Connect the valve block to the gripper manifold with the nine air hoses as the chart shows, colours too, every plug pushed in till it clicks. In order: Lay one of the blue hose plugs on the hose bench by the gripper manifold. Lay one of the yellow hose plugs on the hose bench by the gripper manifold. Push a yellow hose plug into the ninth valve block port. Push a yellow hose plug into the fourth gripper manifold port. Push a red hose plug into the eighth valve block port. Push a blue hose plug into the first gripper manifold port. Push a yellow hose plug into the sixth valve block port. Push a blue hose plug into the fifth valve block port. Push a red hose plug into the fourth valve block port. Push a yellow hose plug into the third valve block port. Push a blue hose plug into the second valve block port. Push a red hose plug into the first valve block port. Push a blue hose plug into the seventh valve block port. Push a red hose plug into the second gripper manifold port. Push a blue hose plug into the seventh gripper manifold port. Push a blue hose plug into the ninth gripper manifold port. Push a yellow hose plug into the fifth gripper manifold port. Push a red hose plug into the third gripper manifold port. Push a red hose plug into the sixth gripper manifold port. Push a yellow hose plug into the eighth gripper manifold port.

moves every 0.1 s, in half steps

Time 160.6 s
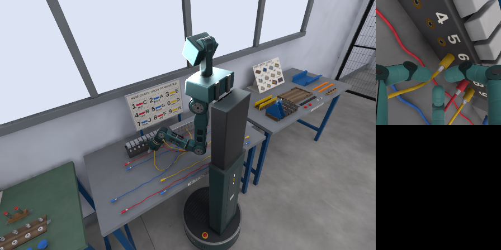C538 R415743502467575556556467577022t500481636i516509636m483510636e504718470

R494456472498478498500t500501500
R486464471498470496500
R478480470498464498500
R466492466498464500500
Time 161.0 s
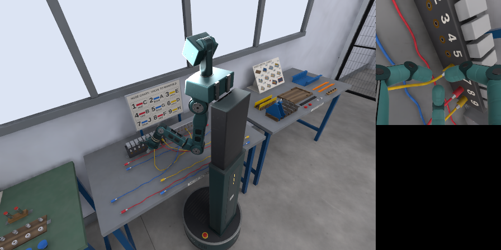C538 R411736495455577546535468588021t500481636i516509636m483510636e500718471

R455498457498466502500
R438508445497472508500
R426518439499482512500
R420524434499494516500
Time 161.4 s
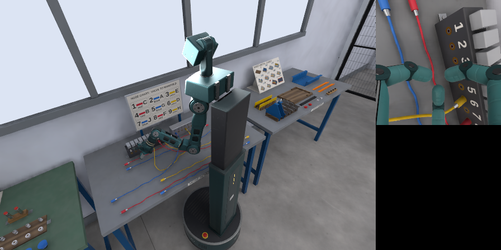C538 R399738484445574537522470593021t500481636i516509636m483510636e494717471

R418526434499500520500
R426528439497492518500
R436524445497480512500
R459518463496472504500
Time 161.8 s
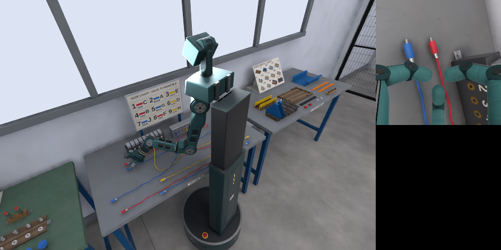C538 R381744470433568530516473595021t500481636i516509636m484510636e487716469

R479510478498466498500
R495502492500464494500
R504500498501464492500
R510498501501464490500
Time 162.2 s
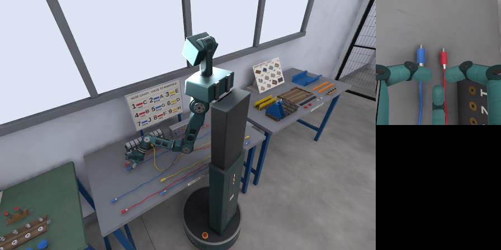C538 R380744467431571512489473596021t500481636i516509636m484510636e482715471

R512498503503464490500
R512498505505464490500
R514498505505464488500
R514498505505466488500
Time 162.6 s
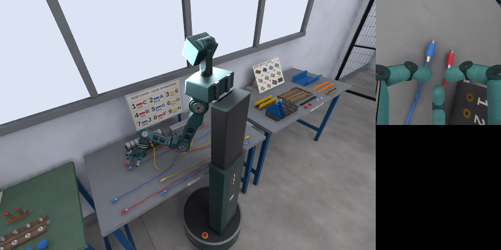C538 R383744468435576496461472588021t500482636i516509636m484510636e477713474

R512502505505466488500
R510504505507464490500
R508508505507466490500
R504512500507472492500
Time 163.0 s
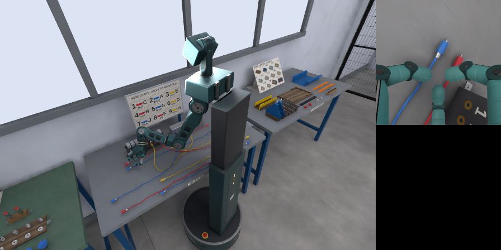C538 R385745468443581484438472573021t500481636i516509636m484510636e471710477

R500516498504476494500
R494522498504482494500
R492524497502490496500
R494516498
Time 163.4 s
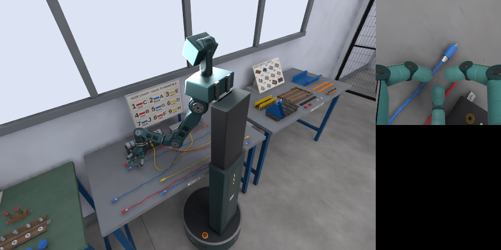C538 R385750467448583479429472565021t500481636i516509636m484510636e466708478

hold
hold
hold
R490502495502502500500
R481504491502506500500
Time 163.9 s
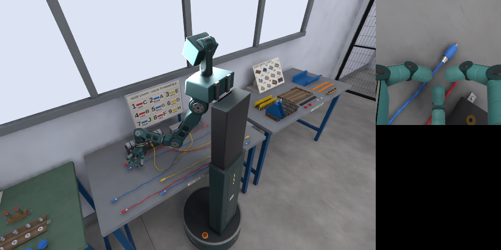C538 R384751467448583480430472566021t500481636i516509636m484510636e465707477

R475508488500508500500
R473510488500508500500
R475512488500506500500
R479516490500504500500
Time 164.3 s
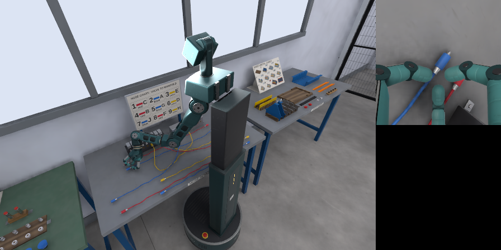C538 R378753465447583483433472569021t500481636i516509636m484510636e462705476

R482516495500504502500
R488514495
R494512498
R496510498
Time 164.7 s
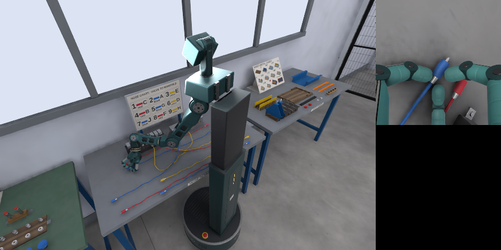C538 R375756464446583484435471570021t500481636i516509636m484510636e460704476

hold
hold
Rt500499500
Rt500502500i498499500m502499500
R500506500t500505500i496497500m504498500
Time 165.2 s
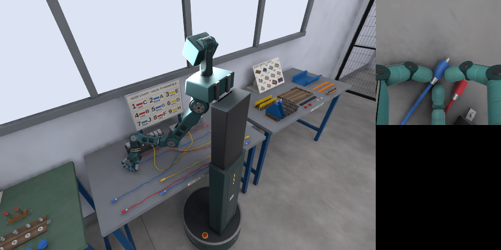C538 R375756464446583484435471570020t500482636i516509636m484509636e460704476

hold
Rt500501500i499500500m504498500
Rt500499500m504498501
Rm504498500
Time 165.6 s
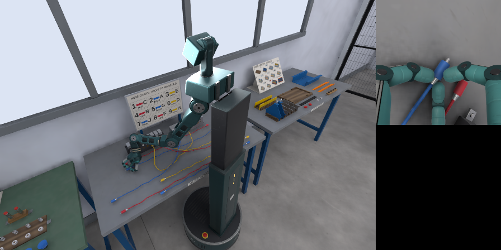C538 R375756463446583484435471570014t500484636i515508637m488507637e460704476

Rm504497500
Rt500502499i498499499m502499498
Rt500504498i495497497m503498497
hold
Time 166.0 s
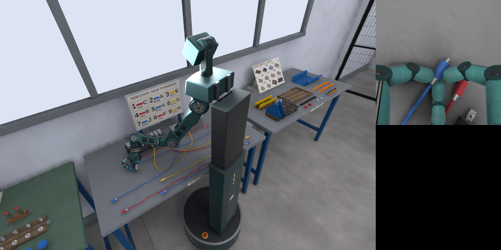C538 R375756463446583484435471570012t500484637i514508636m490506636e460704476

Ri496497498
Ri498498499
hold
R500506500
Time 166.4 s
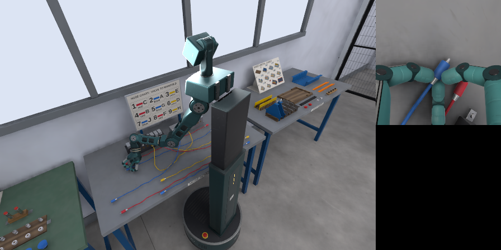C538 R375756463446583483435471570011t500484637i512507634m490506636e460704476

hold
Rt500504497i499499501m503497497
hold
R500500502i499498501m504497496
R500492502
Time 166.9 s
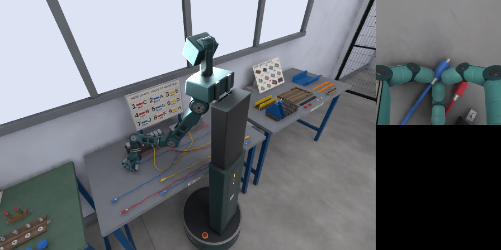C538 R375756463446583483435472570011t500484636i512507634m490506636e460704476

R500478502t500505496i499498500m504496495
R500468500t500504497i500499500m502497497
R500466500t500503499i497498498m503498498
R500470498
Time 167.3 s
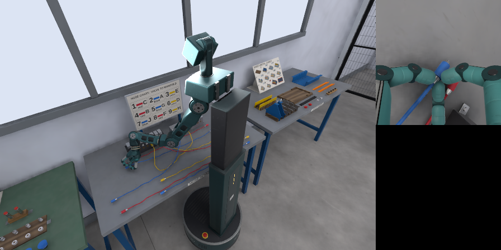C538 R375752464446583484435471570008t500486635i512507635m491505635e460704476

R500480498
hold
hold
hold
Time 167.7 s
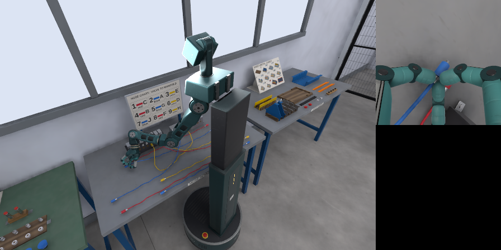C538 R375748463446583484435471570007t500487635i510506634m491505636e459704476

R506496504500508500500
R513492509500514502500
R521488512498520502500
R527486516498524504500
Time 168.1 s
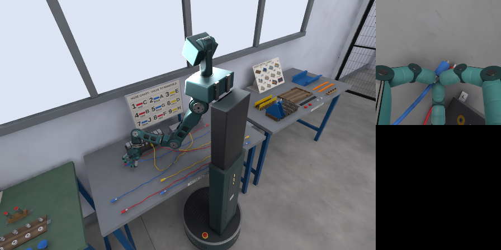C538 R378746466444582490444471578007t500487635i510506634m491505636e464706476

R529484518500530506500
R533484520500534506500
R535484520500534504500
R535484520500534504500
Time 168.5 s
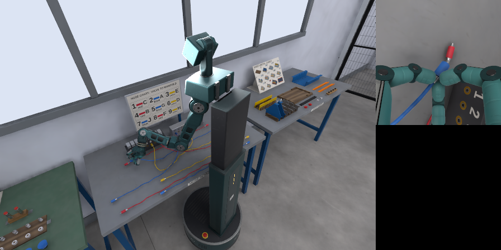C538 R385742470440580504466470589007t500487635i510506634m491505636e474712474

R535482518502536506500
R537484519502536506500
R537486521502536506500
R533488520502534506500
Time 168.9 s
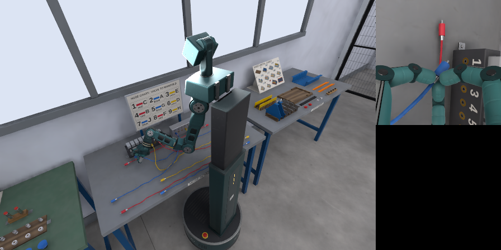C538 R393739475440577521493468595007t500487635i510506634m491505636e485715472

R533492520502534506500
R533494520502536504500
R535496520502536504500
R535498520504534504500
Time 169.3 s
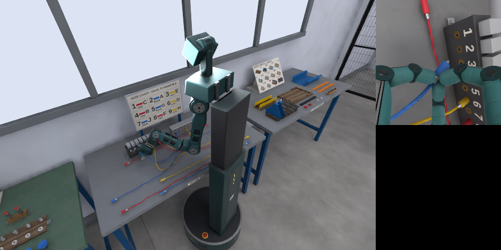C538 R401738480445575538519467593007t500487635i510506634m491505636e494717470

R535500520504534504500
R533500520504536504500
R533502522504536504500
R530506524506534504500
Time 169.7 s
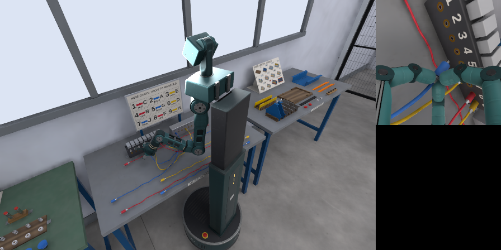C538 R408738486455572553544466583007t500487635i510506634m491505636e501718469

R524514530506534504500
R515522539504532502500
R503528546502524502500
R491532545502514500500
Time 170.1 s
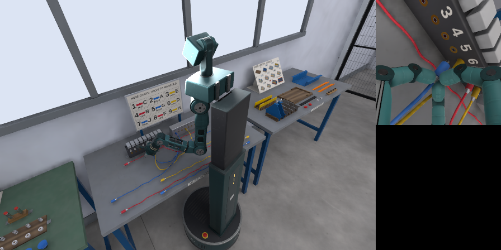C538 R411742493465570563560465572007t500487635i510506634m491505636e504718469

R487526537502506500500
R488518523t500503499i498499500m505497497
R493508512i499499500
hold
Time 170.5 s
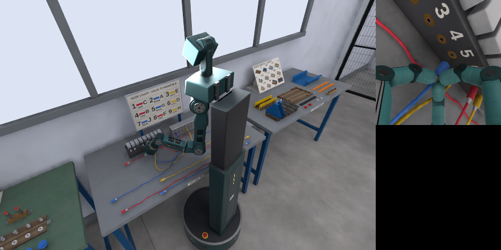C538 R409746499467569564562465570007t500487636i510506634m491505636e502718470

hold
hold
R496502506
R493502512498500500500
R491500513
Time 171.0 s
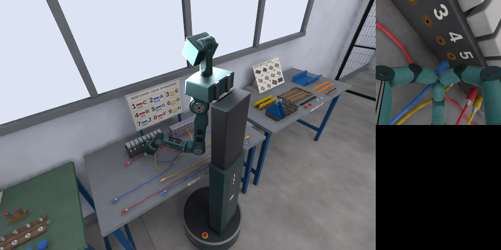C538 R408746500467569564562465570007t500487636i510506634m491505637e501718470

R491500513
R491500513
R493500514500500498500t500504498i498499499m506497496
R495500512
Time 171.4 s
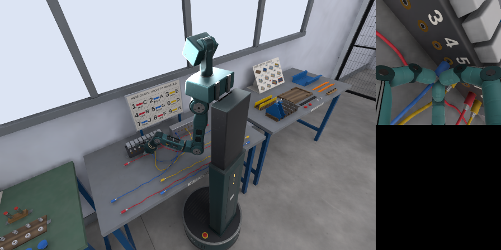C538 R407746502467570563562465571007t500487636i510505634m491505637e499718470

R495502510500500500500i497498498m507496495
hold
hold
R493500514t500506496i495497497m509495493
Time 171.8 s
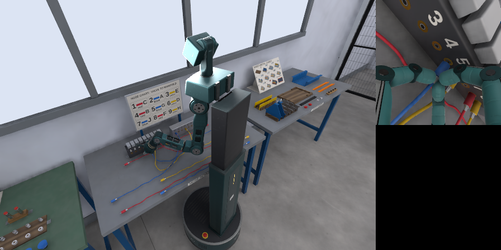C538 R406746502468570563561465571007t500487636i509505634m491505637e499718470

R491500519i494497497
R488500523t500507496m510494492
R486502527i494497497m511494492
R484502531t500508496m512493492
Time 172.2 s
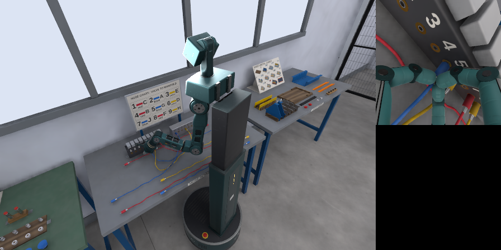C538 R406746503468571563561465571004t500487635i505503632m490506636e498718471

R482500533i496498497m512493491
R482500533
R484502529t500509495i496497497m514492490
hold
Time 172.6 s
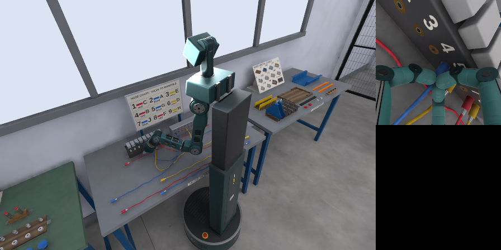C538 R405746504468571562561465571003t500487634i505503631m490506636e497718471

Rt500510495i495497496m515491489
R486500525
R491500517t500511494i494496495m516491488
R495500508
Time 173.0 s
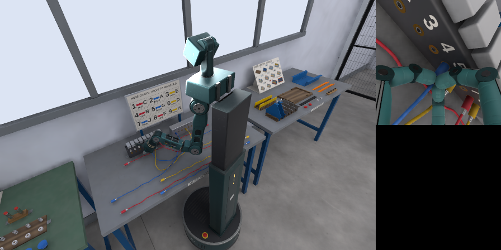C538 R405746504468571563561465571003t500487635i504502631m490506636e497718471

R500500500t500507496i498499498m511493491
R502500496t500499499i506503503m502499497
R505502492t500494501i512507505m495503500
R507500486t500493501m493504500
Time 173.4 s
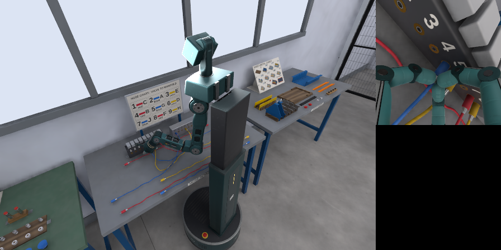C538 R406746503468570564562465570007t500486635i509505633m490506635e498718470

R510490479t500494502m492505502
R512480475500498500500t500498501i503502502m493504502
R504466474498490500500
R494460474496480498500m499500500
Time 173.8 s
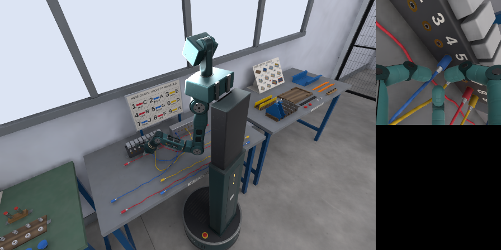C538 R407742498466571562559465573022t500481637i516509636m482510637e500718470

R485472479496472498500m502499500
R479492482496466498500
R475502484496464496500
R473504484496464496500
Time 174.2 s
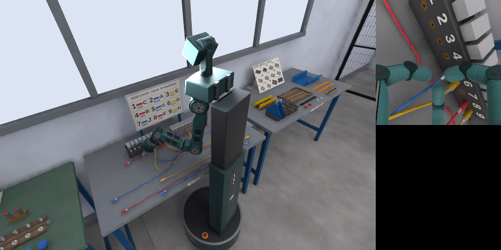C538 R403739493454573550539466586021t500481637i516509637m484509637e496718471

R473504484496464496500
R475506484496464496500
R475504484496464496500
R475504484496464494500
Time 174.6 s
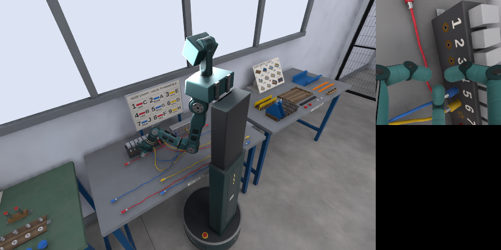C538 R397740489444576534513468594021t500481637i516509637m484509637e491717473

R475504484496464494500
R475506484498466494500
R473506484498466494500
R473504484498464494500
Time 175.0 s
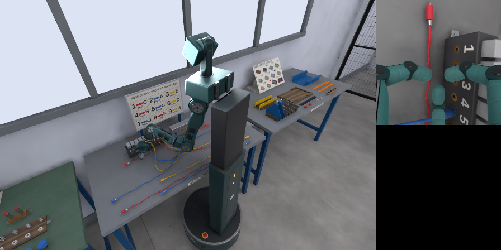C538 R391741485441579517486469594021t500481637i516509637m484509637e482714476

R475504484498464494500
R473506484498464494500
R471508484500464494500
R471512484500466494500
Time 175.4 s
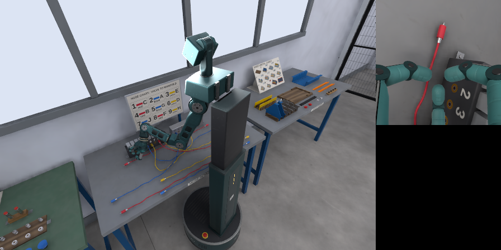C538 R385742481442581501460470587021t500481637i516509637m484509637e472710479

R471522484500472496500
R471530488500478496500
R474532492500488498500
R482526497500494500500
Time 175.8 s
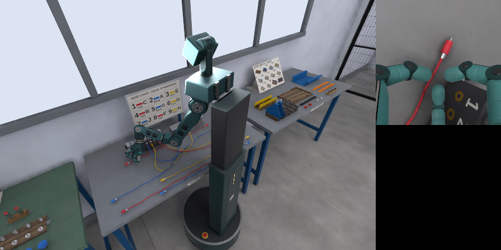C538 R379748478445583491445472579021t500481637i516509637m484509637e465706480

R492516499
hold
hold
hold
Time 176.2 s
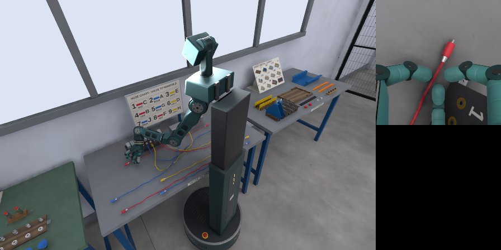C538 R378750478444583491445471578021t500481637i516509637m484509637e464706480

R490502497
R482504495
R476506492
R474506492
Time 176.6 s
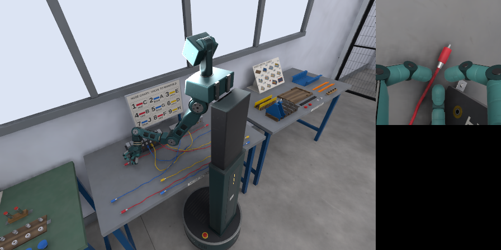C538 R374751476445583491445472578021t500481637i516509637m484509637e461704480

R476510494
R478512494
R482512495
R486512497
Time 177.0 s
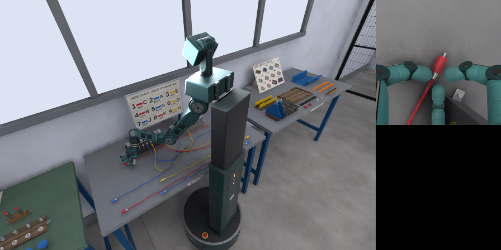C538 R370754475445583491445472578021t500481637i516509637m484509637e457701480

R490514497
R492512497
R494508500
R496506500
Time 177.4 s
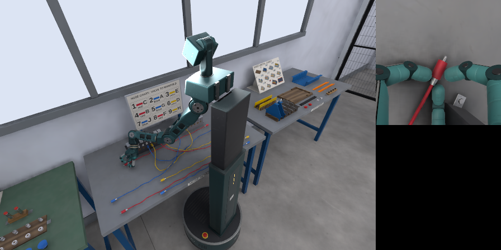C538 R368756475444583491445471578021t500481637i516509637m484509637e455700480

R500506500
hold
hold
Rt500503500i497498500m503498500
R500506500t500505500i495497500m505497500
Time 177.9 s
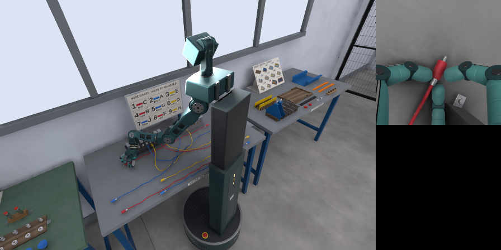C538 R368756475444583491445471578018t500483636i515509637m485509637e455700480

hold
Rt500499500i499500500m504497500
Rt500501498i497498498m502499498
Rt500504497i494497496m504497496
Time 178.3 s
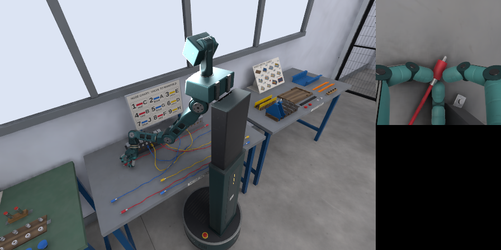C538 R368756475444582491445471578014t500483636i514508637m489507636e455700480

hold
R502506500500500498500m504498497
Rt500505497i494496497m504497497
Rt500506497i494496497m505497497
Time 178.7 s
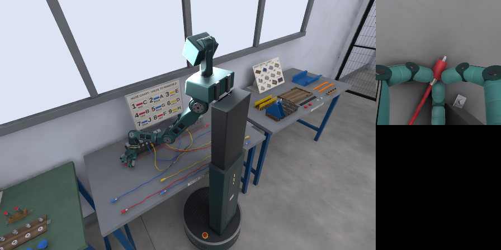C538 R368756475444583491445472578012t500483637i512507635m489506635e454699480

hold
R500508500
R500506500
R500500500
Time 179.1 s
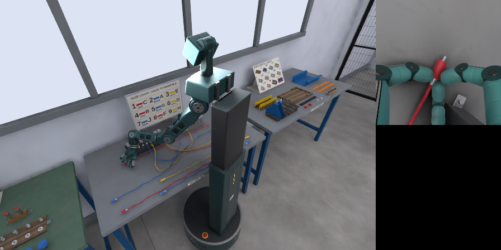C538 R368756475445583491445472578011t500483637i511506634m490506636e454699480

R500492500
R500480500
R500470500t500504498i499500501m503498498
R502466500
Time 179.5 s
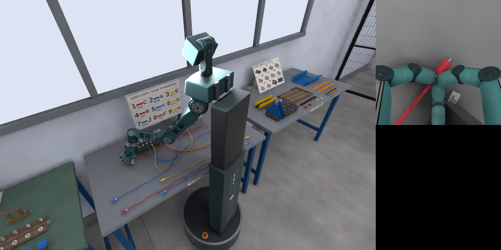C538 R368753475445583491445472578005t500486635i507504633m491505635e455700480

R502468500m501499499
R500482500m502499498
Rt500502499i499500500m503498498
hold
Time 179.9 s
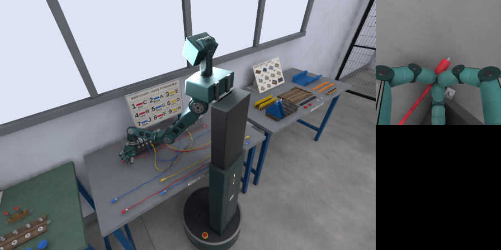C538 R368748475445583491445472578005t500487636i507504634m490506636e454700480

Rt500503499m504498498
Ri499499500
hold
Rt500503498
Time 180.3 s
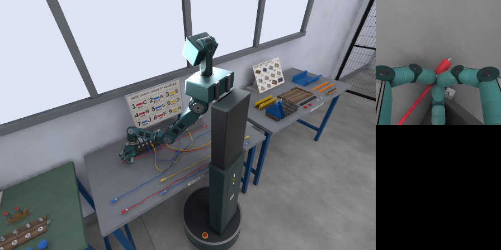C538 R368748475445583491445472578004t500487636i506504633m491505636e454699480

R504498500500502500500
R510494501500510502500m504497497
R520488503500518502500
R526484504500524502500
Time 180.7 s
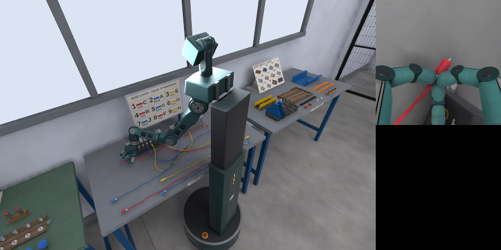C538 R371747476444582496452471583004t500487636i506504633m491505636e458702479

R532482504500528504500
R536482507500534504500
R539482509500536504500
R540480507500536504500
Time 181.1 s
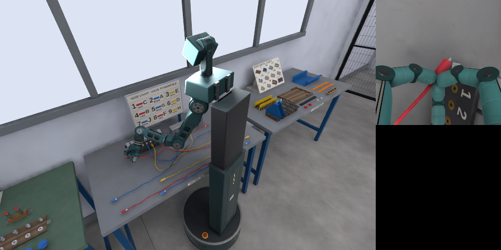C538 R379742478442581511476471592004t500487636i506504633m491505636e469709477

R538482507500538504500
R538484507502538504500
R538486507502536504500
R538490507502536504500
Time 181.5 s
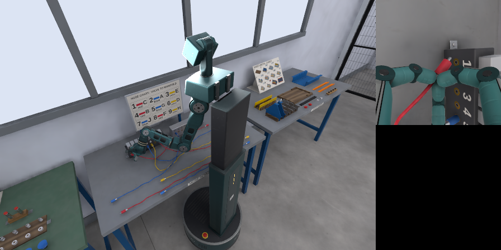C538 R387739479445579527503470595004t500487636i506504633m491505636e479713473

R538492507502538504500
R537494509502538502500
R537496509502536502500
R538498507504536504500
